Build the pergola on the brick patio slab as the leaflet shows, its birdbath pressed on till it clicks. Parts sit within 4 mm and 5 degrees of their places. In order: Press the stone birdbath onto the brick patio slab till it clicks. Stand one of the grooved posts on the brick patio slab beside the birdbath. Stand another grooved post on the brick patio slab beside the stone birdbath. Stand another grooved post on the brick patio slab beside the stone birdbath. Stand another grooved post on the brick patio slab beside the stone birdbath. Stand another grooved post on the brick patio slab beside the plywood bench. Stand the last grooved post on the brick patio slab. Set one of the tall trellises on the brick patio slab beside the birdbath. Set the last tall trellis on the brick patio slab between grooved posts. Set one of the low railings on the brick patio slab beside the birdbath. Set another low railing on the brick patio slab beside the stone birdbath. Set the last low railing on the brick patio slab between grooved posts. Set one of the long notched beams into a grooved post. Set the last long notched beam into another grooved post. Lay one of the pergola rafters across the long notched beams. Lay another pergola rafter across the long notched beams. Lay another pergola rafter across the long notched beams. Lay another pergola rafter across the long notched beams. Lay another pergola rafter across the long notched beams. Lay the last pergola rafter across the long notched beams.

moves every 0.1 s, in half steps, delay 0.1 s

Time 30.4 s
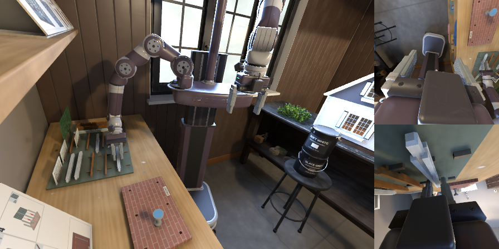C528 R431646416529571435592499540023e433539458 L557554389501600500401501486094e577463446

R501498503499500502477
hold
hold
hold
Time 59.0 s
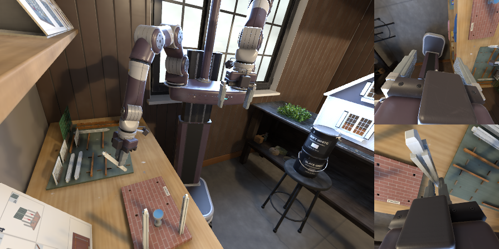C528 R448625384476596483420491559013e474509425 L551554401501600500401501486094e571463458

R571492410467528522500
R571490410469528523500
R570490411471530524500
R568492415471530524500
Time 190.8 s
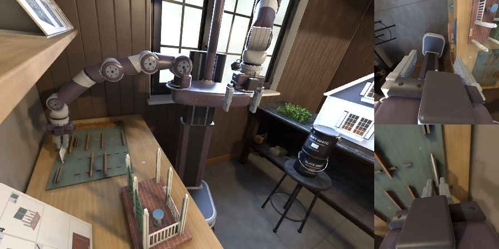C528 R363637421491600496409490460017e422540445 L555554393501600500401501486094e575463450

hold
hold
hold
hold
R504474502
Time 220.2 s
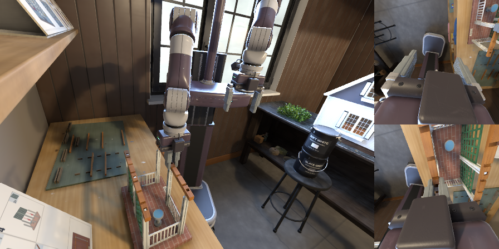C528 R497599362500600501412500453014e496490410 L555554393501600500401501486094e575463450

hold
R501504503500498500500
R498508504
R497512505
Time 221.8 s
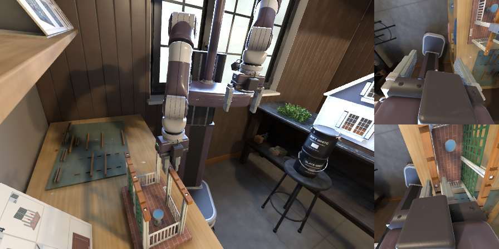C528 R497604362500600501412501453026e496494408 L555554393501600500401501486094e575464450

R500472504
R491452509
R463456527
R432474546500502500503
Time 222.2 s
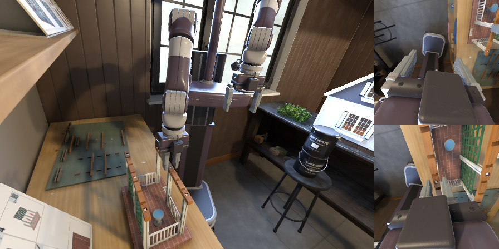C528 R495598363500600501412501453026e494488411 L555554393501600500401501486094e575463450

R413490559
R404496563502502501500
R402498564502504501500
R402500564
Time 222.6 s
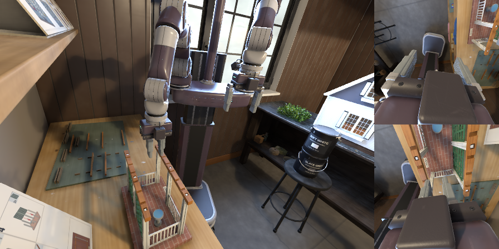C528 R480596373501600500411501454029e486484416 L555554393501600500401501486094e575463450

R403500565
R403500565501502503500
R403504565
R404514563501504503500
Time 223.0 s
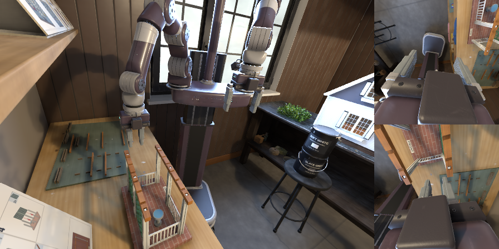C528 R460596386501600500411501455029e474481423 L555554393501600500401501486094e575464450

R409532561
R416548558
R424564550499502502500
R430578547499504502500e429558496 Le500502500
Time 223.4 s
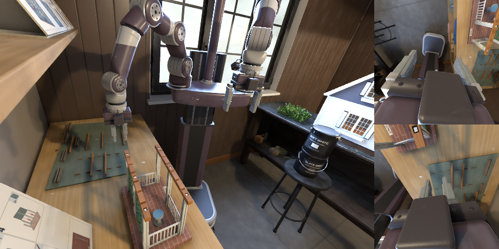C528 R441602398501600501410501457029e461485427 L555554393501600500401501486094e575464450

R435586545
R438588542501502503500
R441588541
R444584540499502502500
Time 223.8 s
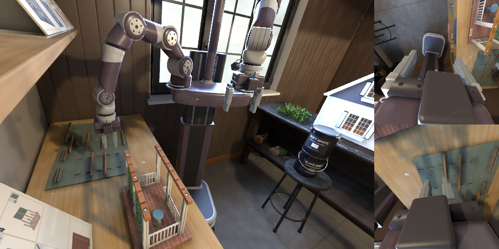C528 R425622408502600501409502459029e444502428 L555554393501600500401501486094e575464450

R453570535
R463552527498502504500
R482528516
R495510506
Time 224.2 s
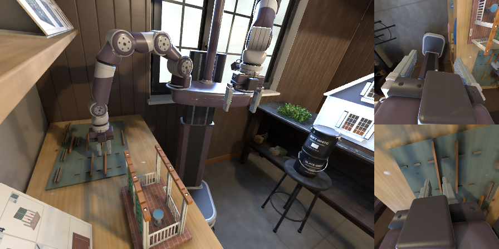C528 R416635414501600500408501460029e437513430 L555554393501600500401501486094e575464450

R501500503
hold
hold
hold
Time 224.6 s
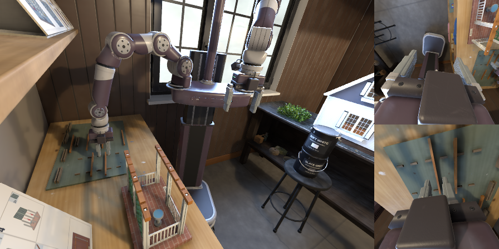C528 R416636414500600500408500460029e437513430 L555554393501600500401501486094e575464450

hold
R501498503
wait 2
R501516507500500500485
R500536509
R500546509
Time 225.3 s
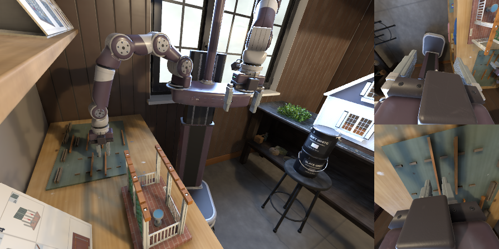C528 R416640415501600500408501460014e436517430 L555554393501600500401501486094e575464450

R501544507
R501538507
R502532505
R503518504
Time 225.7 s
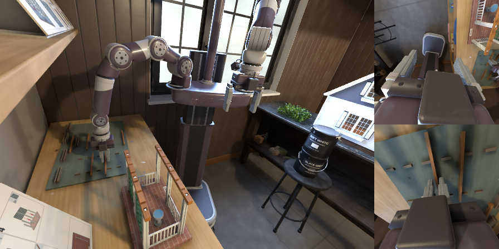C528 R416648416501600500408501460014e435523430 L555554393501600500401501486094e575464450

hold
hold
R500496500499500502486
hold
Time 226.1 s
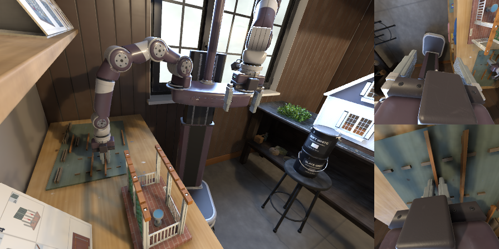C528 R416650416501600500408500460014e434526430 L555554393501600500401501486094e575464450

hold
hold
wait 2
R503482504
R503466504
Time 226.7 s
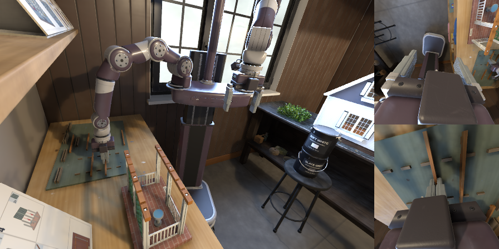C528 R416648416500600500408500460005e435524430 L555554393501600500401501486094e575464450

R503458504
R502462501
R502476501
hold
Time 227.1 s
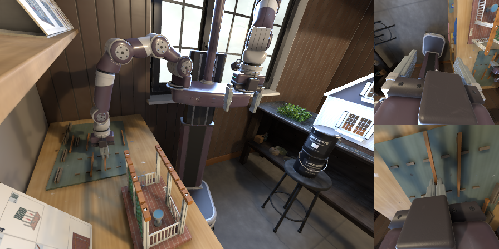C528 R416641416500600500408500460005e435518430 L555554393501600500401501486094e575464450

hold
hold
B501500500
B509503500
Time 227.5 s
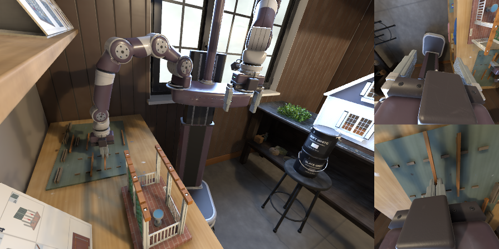C528 R416641416500600500408500460005e435518430 L555554393501600500401501486094e575464450

B521508500
R504498497502500501500 B531512500
B529511500
B517506500
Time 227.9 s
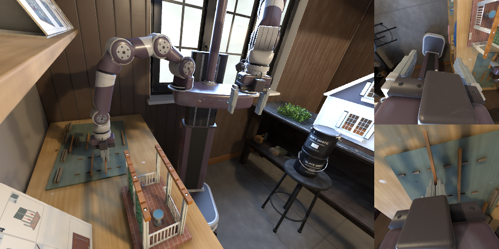C528 R420641408500600500408500460005e439518423 L559553385501600500401501486094e579464443

hold
hold
hold
hold
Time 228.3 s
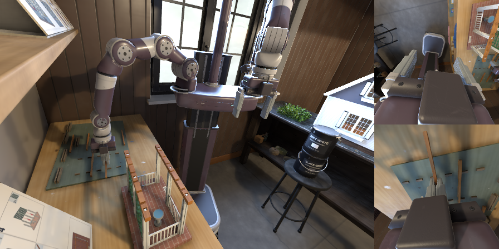C528 R421641406500600500408500460005e441518420 L560553384501600500401501486094e581463440

hold
hold
hold
hold
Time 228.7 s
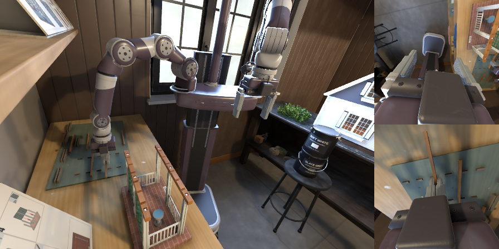C528 R422641404500600501408500460005e441518419 L561554381501600501401501486094e581464439

hold
hold
R515478496500492500500
R527458489500482500500
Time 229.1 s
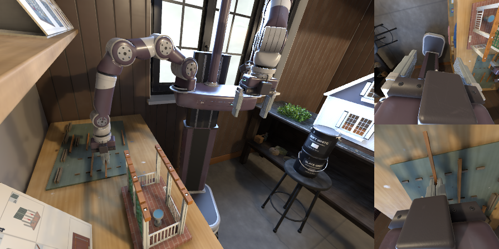C528 R422641405500600500408500460005e441518419 L560554382501600500401501486094e581464439

R541438484500472500500
R548424483500466500500
R553416481501464498500
R553416481501464498500
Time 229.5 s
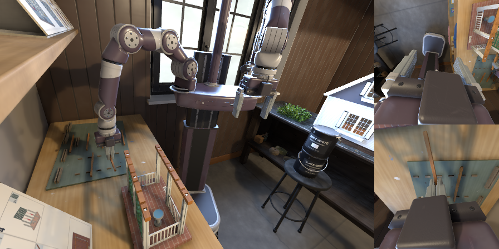C528 R431626401499600500421499439005e450502417 L561554382501600500401501486094e581464439

R553416481501462498500
R554414479501462498500
R557416478501462498500
R557420478501462498500
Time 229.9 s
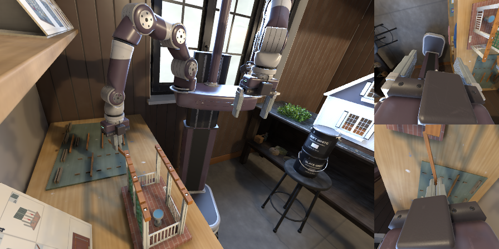C528 R441611397499600500437500422005e459491418 L561554382501600500401501486094e581464439

R558430474501462498500
R562442467501462498500
R569462457501462498500
R573480448499462497500
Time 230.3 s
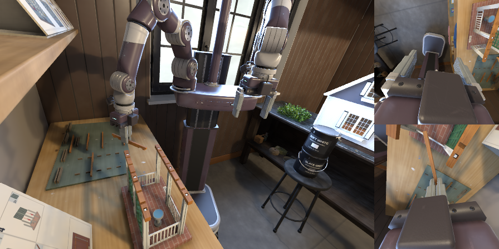C528 R454597389499600501464500407005e473478418 L561554382501600500401501486094e581464439

R573492437499462497500
R571496427499462497500
R566498420501462498500
R561498416499462497500
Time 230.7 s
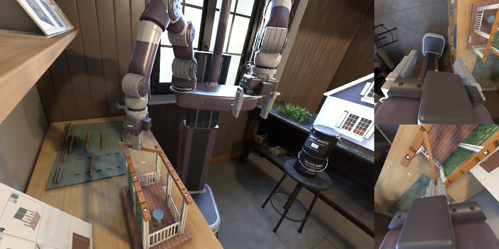C528 R467596377500600501487501401005e480479413 L561554382501600500401501486094e581464439

R556498413498462499500
R552498412498462499500
R550498411498462499500
R548498412498462499500
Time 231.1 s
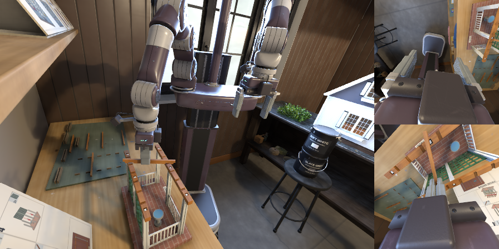C528 R479596356500600502518502402005e488487402 L561554382501600500401501486094e581464439

R548498412498462499500
R544498415498464499500
R537498429498470499500
R528498449498478499500
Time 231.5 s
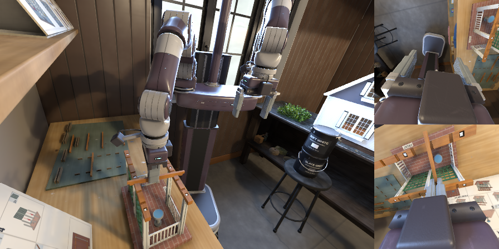C528 R487596340500600502540502408005e493494395 L561554382501600500401501486094e581464439

R517498473498488499500
hold
R502498501498498499500
hold
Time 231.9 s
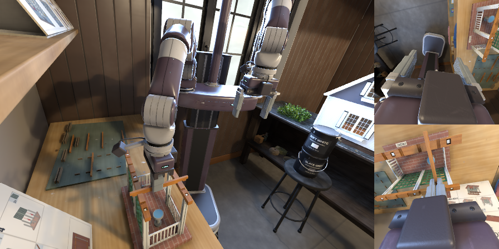C528 R490596335500600501547501412005e495499392 L561554382501600500401501486094e581464439

hold
hold
hold
hold
hold
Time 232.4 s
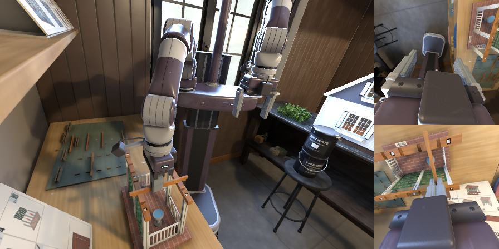C528 R489596335500600501547501412005e494499392 L561554382501600500401501486094e581464439

R504498502
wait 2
R501496503
R503504504
R505518504498500499500
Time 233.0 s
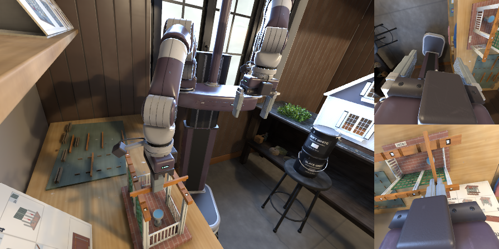C528 R490596335500600501547501412005e495500392 L561554382501600500401501486094e581464439

R505524504498500499510
R503512504498500499507
hold
hold
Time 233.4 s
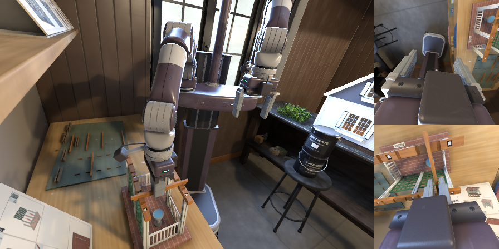C528 R490600335501600500547500412012e495501391 L561554382501600500401501486094e581464439

R505500503
R511508501
R513510500501500503500
R514506498
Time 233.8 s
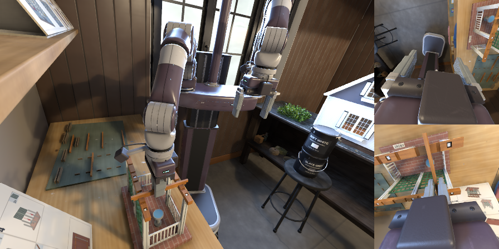C528 R491601335501600500547500412012e496502391 L561554382501600500401501486094e581464439

R515500496500500500500
R514498498
R513498500
R514498498
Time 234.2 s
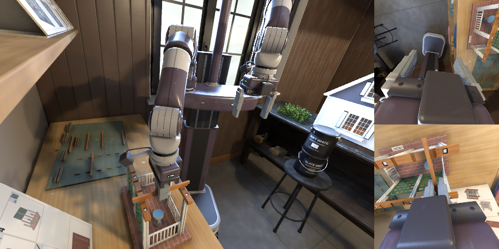C528 R494602334500600501547501412012e497503390 L561554382501600500401501486094e581464439

R514498498
R512498497
R511498496
R508498497
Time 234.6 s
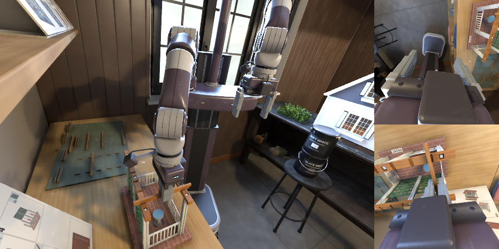C528 R496602333500600501547501412012e498504390 L561554382501600500401501486094e581464439

R504496502
R497492505
R491482509
R484468510
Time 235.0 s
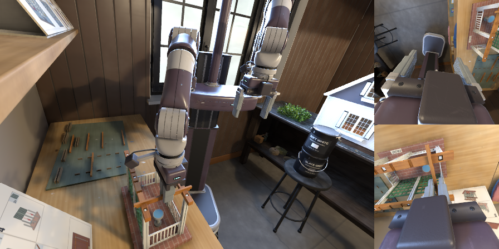C528 R497602333500600501547501412012e498504390 L561554382501600500401501486094e581464439

R476458524
R466454544
R464460554
R468468549
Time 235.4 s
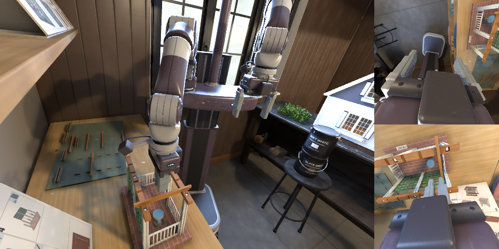C528 R491593339500600500547500412012e495493396 L561554382501600500401501486094e581464439

R478478534
R490488517
hold
hold
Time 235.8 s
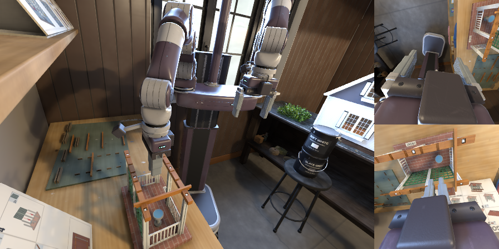C528 R487590344501600500547500412012e493489399 L561554382501600500401501486094e581464439

hold
R485498524500508500503
R466498548500516500507
R447498570500524500500
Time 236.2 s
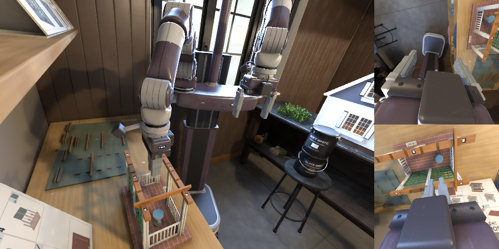C528 R484590347500600501544500410019e491487401 L561554382501600500401501486094e581464439

R437498583500528500504
R429498590500530500500
R428498592502532501504
R427498594501532503500
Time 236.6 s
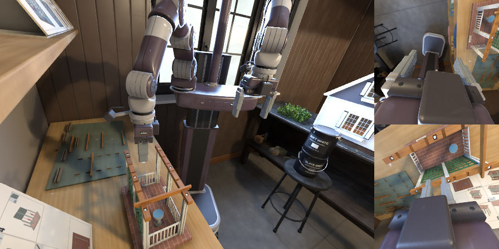C528 R471590364501600500525500403027e483480410 L561554382501600500401501486094e581464439

R429498595501532503503
R429498595502532501500
R427496594502532501500
R427498594502532501500
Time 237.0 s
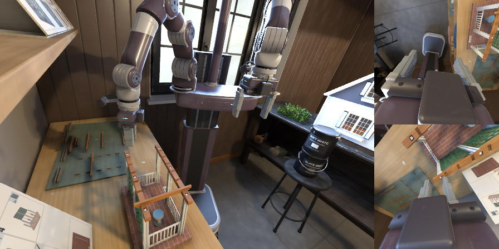C528 R456590382501600500502500400030e475475420 L561554382501600500401501486094e581464439

R427498594502532501500
R429498595502532501500
R429498595501532503500
R428500597501532503500
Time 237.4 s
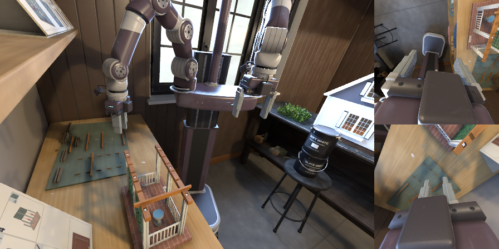C528 R443590399501600499482500402030e468474428 L561554382501600500401501486094e581464439

R427502596504532502500
R427510594504532502500
R429522590502534501500
R433538586501534503500
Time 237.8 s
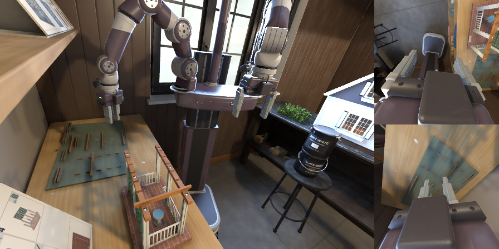C528 R428591418501600499459500409030e459474438 L561554382501600500401501486094e581464439

R436552585501534503500
R440564580501532503500
R443572575502532501500
R445576571504532502500
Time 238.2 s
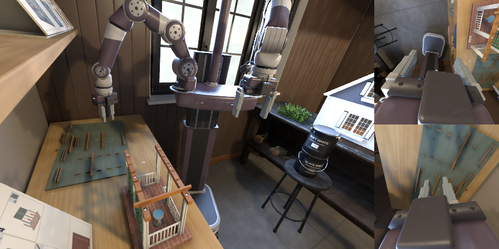C528 R413603436501600499436500423030e443486448 L561554382501600500401501486094e581464439

R446576569503532504500
R446576572501532503500
R447574570501532503500
R447574570501532503500
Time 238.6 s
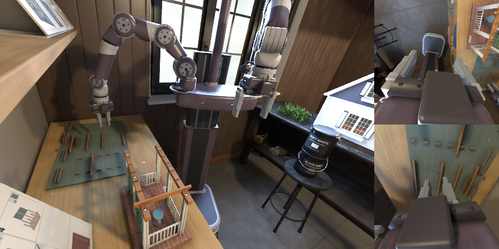C528 R402619451501600499420501440030e432502456 L561554382501600500401501486094e581464439

R449572567501530503500
R456560557501526503500
R469544543501520503500
R482524525
